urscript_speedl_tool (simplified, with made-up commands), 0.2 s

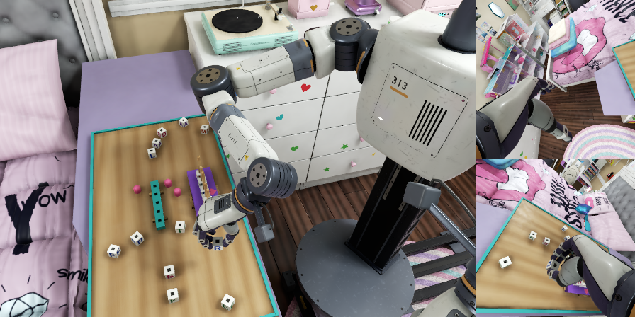R -39 683 407, 0 100 0, -100 0 -2, 18, tips 15 31 124, 21 64 125, 4 64 125, -13 59 122, -28 61 109. L 178 453 104, 0 100 0, 77 0 64, 96, tips 15 12 123, 21 -106 124, 4 -106 125, -13 -107 122, -28 -104 102. Base. Camera 1546, 1 72 70, 100 -1 0

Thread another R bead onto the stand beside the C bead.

right: speedl(in_tool([-0.185, 0.034, -0.107, -0.01, 0.01, -0.22]), a=5)
right: rq_move(247)
right: set_thumb([0.000, 0.000, 0.000])
right: set_index([0.000, 0.000, 0.000])
right: set_middle([0.000, 0.000, 0.000])
right: set_ring([0.000, 0.000, 0.000])
right: set_little([0.000, 0.000, 0.000])
left: speedl(in_tool([0.000, 0.000, 0.000, 0.00, 0.00, 0.00]), a=5)
left: rq_move(0)
left: set_thumb([0.000, 0.000, 0.000])
left: set_index([0.000, 0.000, 0.000])
left: set_middle([0.000, 0.000, 0.000])
left: set_ring([0.000, 0.000, 0.000])
left: set_little([0.000, 0.000, 0.000])
set_base([0.000, 0.000, 0.00])
